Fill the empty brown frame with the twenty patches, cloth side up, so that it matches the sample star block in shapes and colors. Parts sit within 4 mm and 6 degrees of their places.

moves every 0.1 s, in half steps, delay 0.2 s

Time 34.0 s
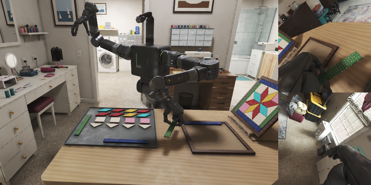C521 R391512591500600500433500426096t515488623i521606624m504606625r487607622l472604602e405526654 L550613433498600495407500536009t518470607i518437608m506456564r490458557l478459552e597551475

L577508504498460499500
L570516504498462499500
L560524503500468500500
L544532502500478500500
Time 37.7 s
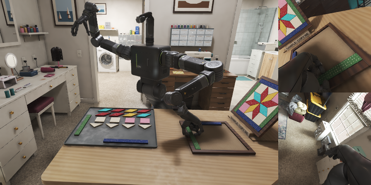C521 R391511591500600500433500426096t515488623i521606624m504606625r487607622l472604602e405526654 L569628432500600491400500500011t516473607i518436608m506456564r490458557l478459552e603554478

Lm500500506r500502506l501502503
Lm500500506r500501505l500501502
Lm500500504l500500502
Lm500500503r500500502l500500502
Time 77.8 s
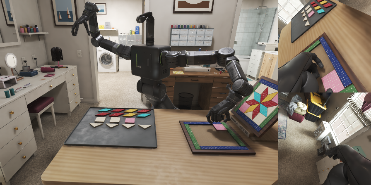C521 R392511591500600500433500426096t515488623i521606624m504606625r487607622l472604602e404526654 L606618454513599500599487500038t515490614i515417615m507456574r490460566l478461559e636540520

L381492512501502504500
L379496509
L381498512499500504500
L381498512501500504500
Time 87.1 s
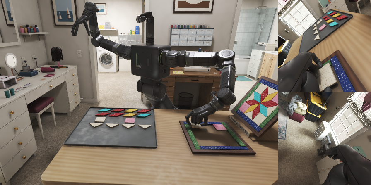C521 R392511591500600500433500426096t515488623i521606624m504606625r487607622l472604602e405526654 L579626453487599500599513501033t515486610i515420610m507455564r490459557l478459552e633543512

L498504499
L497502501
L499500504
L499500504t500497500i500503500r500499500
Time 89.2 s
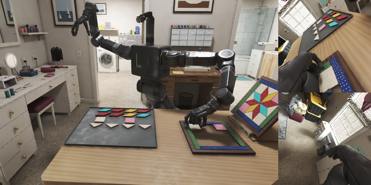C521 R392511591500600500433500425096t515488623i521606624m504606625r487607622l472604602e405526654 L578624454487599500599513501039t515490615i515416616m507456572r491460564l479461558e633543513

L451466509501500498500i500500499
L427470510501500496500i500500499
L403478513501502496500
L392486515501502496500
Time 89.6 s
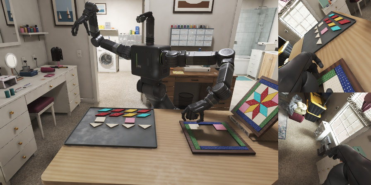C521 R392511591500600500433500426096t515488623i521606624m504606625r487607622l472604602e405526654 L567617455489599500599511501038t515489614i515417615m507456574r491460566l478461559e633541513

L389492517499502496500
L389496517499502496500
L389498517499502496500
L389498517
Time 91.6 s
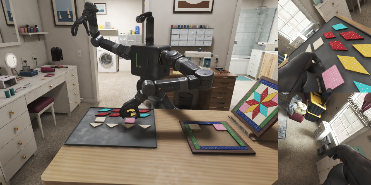C521 R391512591500600500433500425096t515488623i521606624m504606625r487607622l472604602e404526654 L488623468500600500600500496038t515489614i515417615m507456574r491460566l478461559e589564473

hold
L502500501
hold
L502498501
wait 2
L502506507
L502516513499498502500
L503522511
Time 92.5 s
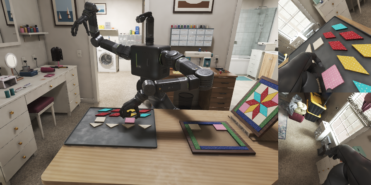C521 R391512591500600500433500426096t515488623i521606624m504606625r487607622l472604602e404526654 L489623468500600500600500496038t515489614i515417615m507456574r491460566l478461559e589564473

L503522503
L500520500
L500516500
L500508500
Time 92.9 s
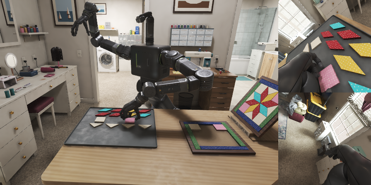C521 R391512591500600500433500426096t515488623i521606624m504606625r487607622l472604602e404526654 L489627470499600500600501497038t515489614i515417615m507456574r491460566l478461559e589566473

hold
hold
Lt501495494i501505493
hold
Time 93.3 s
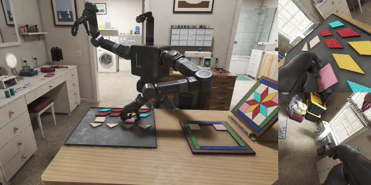C521 R391511591500600500433500425096t515488623i521606624m504606625r487607622l472604602e404526654 L489628470500600499600500497037t515489614i515417615m507456574r491460566l478461559e589566473

Lt501496494i501504494
Lt499500503i500502503
Lt499498503i500505503m500500497r500500497l501500498
Lt499498503
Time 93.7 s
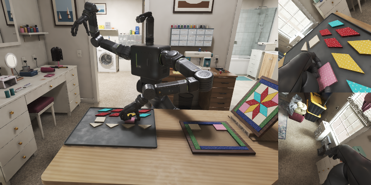C521 R391512591500600500433500426096t515488623i521606624m504606625r487607622l472604602e404526654 L489629470499600500600501497033t516486609i516419609m507456574r491460566l478461559e589566473

L500496500t500495499i500505498m500500497l501500497
L501494498m500500497r500500497
L501484498m500500497l500500498
L502474501m500500497r499500497l500500498
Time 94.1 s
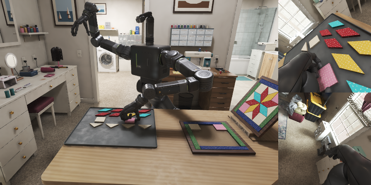C521 R391512591500600500433500426096t515488623i521606624m504606625r487607622l472604602e404526654 L489629470499600500600501497033t515487611i515421611m507456571r491460563l479461556e589566473

L507466498
L515462492m500500497r500499498l500499498
L533460481
L556462470499500502500
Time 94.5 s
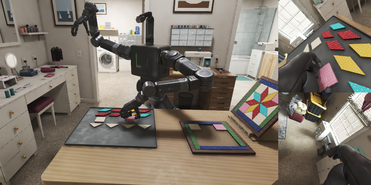C521 R391512591500600500433500425096t515488623i521606624m504606625r487607622l472604602e404526654 L489623469499600500600501497033t515486610i515420610m507456567r490460560l479461554e591564473

L576472460501500504500r499499499l500499499
L589480451
L598488446501498503500
L598496446501498504500m500499499r500499499
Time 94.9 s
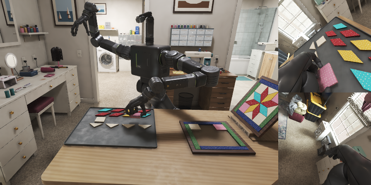C521 R391512591500600500433500425096t515488623i521606624m504606625r487607622l472604602e404526654 L504616461497600500600503497033t515486610i515420610m507456565r490459558l478459553e603558479

L598500446
L598500446501500503500
L598500446501500504500
L598500446
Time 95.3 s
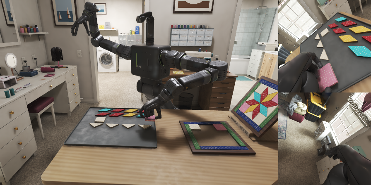C521 R391511591500600500433500425096t515488623i521606624m504606625r487607622l472604602e405526654 L522616452495600500600505498033t515486610i515420610m507455564r490458558l478459552e615552487

L597500447499498502500
L595500447499498502500
L597500447501500504500
L598500446501500504500
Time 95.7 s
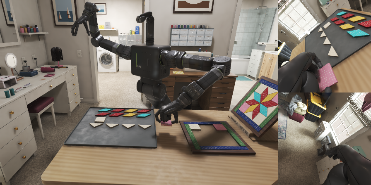C521 R391511591500600500433500425096t515488623i521606624m504606625r487607622l472604602e404526654 L542616441492600500600508499033t515486610i515420610m507455564r490458558l478459552e620548492

L596502445
L595506447499498502500
L590512449501498503500
L582518455501500503500
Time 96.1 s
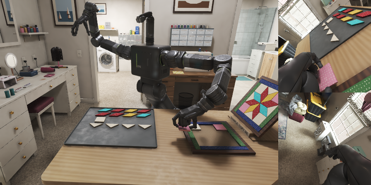C521 R391511591500600500433500425096t515488623i521606624m504606625r487607622l472604602e404526654 L562616429489599500599511499033t515486610i515420610m507455564r490458558l478459552e620548492

L562526464499500502500
L542530476
L521526488
L508512496
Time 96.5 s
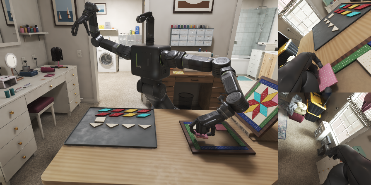C521 R392511591500600500433500425096t515488623i521606624m504606625r487607622l472604602e404526654 L578621421486599500599514500033t515486610i515420610m507455564r490458558l478459552e616553488

hold
hold
L500498500
hold
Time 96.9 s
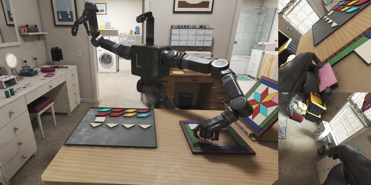C521 R391511591500600500433500426096t515488623i521606624m504606625r487607622l472604602e404526654 L580623420487599500599513500033t515486610i515420610m507455564r490458558l478459552e615554488

L498500499
L496502499500498500500
L496506499
L496510501
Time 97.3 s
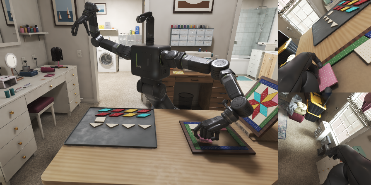C521 R391511591500600500433500426096t515488623i521606624m504606625r487607622l472604602e404526654 L580624420487599500599513500033t515486610i515420610m507455564r490458558l478459552e615554488

L497512501
L498510499
L499506497
L499504497
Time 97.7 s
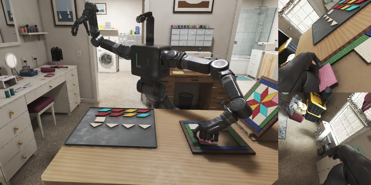C521 R391511591500600500433500425096t515488623i521606624m504606625r487607622l472604602e404526654 L579626420487599500599513501033t515486610i515420610m507455564r490458558l478459552e614555487

L499502497
L497500497
L497496497t500498500i500502500
Lt499500500i500501500
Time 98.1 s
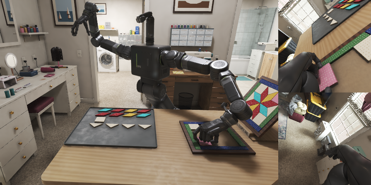C521 R391511591500600500433500425096t515488623i521606624m504606625r487607622l472604602e404526654 L579627419487599500599513501033t515486610i515420610m507455564r490458558l478459552e614555486

L500494500t500501502i500499502
L498492499t500501503i500498503
L496492499t499502504i500498504
L494496500t500502503i500498503
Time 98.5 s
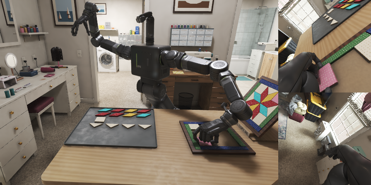C521 R391511591500600500433500425096t515488623i521606624m504606625r487607622l472604602e404526654 L579627419487599500599513501036t515488612i515419612m507455564r490458558l478459552e614555486

L493498502m500501504r500501502l500501502
L493498502i500499501m500501507r500503503l501502503
L494498500m500501507r500501506l501502503
Ll501501503
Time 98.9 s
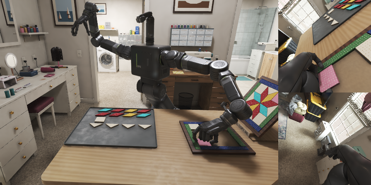C521 R391511591500600500433500426096t515488623i521606624m504606625r487607622l472604602e404526654 L578626419487599500599513501039t515490615i515417615m507456566r490459559l478460553e614555487

hold
Lr500500501
Ll500500501
hold
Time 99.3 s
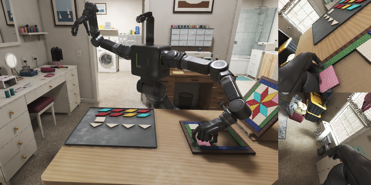C521 R391511591500600500433500426096t515488623i521606624m504606625r487607622l472604602e404526654 L578626419487599500599513501039t515490615i515416616m507456572r490460564l479461558e614555486

hold
L497498501
Lt500501500
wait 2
L500490500
L499480502t500499500i500501500m500500502r500500502l500500502
L490468505501500498500t500499499i500501499
L475464511
L450464517
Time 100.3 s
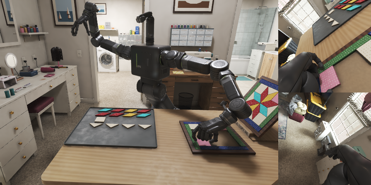C521 R391511591500600500433500426096t515488623i521606624m504606625r487607622l472604602e404526654 L577623419487599500599513501038t515490615i515417616m507456573r490460565l478461559e615554487

L426468526501500498500
L407476535
L395484539501502498500
L392492541501502498500
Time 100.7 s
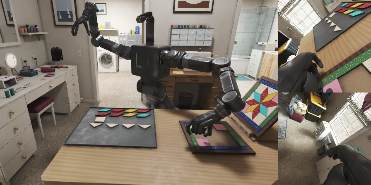C521 R391511591500600500433500426096t515488623i521606624m504606625r487607622l472604602e404526654 L567617423488599500599512501038t515490614i515417615m507456574r490460566l478461560e618550490

L390496540501502498500
L390498540499500497500
L390498542499500497500
L392496541501500498500
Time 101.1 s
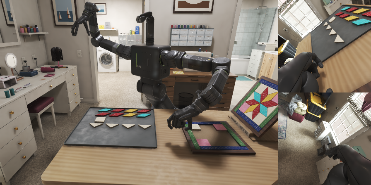C521 R391511591500600500433500426096t515488623i521606624m504606625r487607622l472604602e404526654 L545616431490600501600510500038t515490614i515417615m507456574r490460566l478461560e616552488

L392498541501502498500
L390498542501502498500
L390498540499500497500e447522464
L392498541499500497500e444520465
